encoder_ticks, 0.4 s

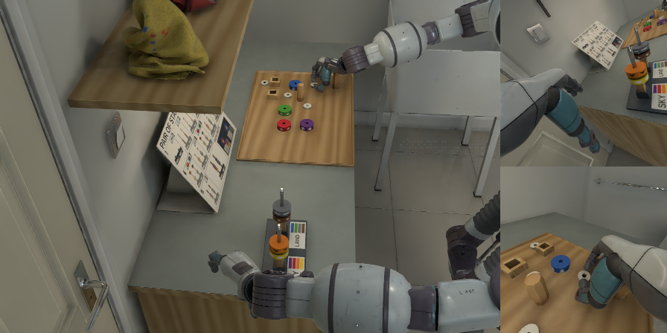R joints 15 61 -20 106 7 -70 120, 619 -579 18, 43 3 -90, 25 -96 9, 11, tips 25 35 133, 26 78 135, 9 55 80. L joints 65 64 -55 74 119 -48 -61, 766 485 149, 18 -18 -97, -67 70 -26, 119, tips 22 14 152, 30 -130 154, 6 -130 154. Torso joints 526. Base. Camera 598 1230 1225, 12 -73 -67, -99 -13 -4
2220,2744,1823,3249,2133,1256,3410,11,25,35,133,26,78,135,9,55,80,2788,2781,1424,2894,3396,1500,1357,119,22,14,152,30,-130,154,6,-130,154,526,0,0,2048

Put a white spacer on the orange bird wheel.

2244,2766,1811,3337,2162,1225,3369,8,25,37,132,26,75,134,9,56,83,2788,2780,1424,2893,3396,1500,1357,119,22,14,152,30,-130,154,6,-130,154,526,0,0,2048
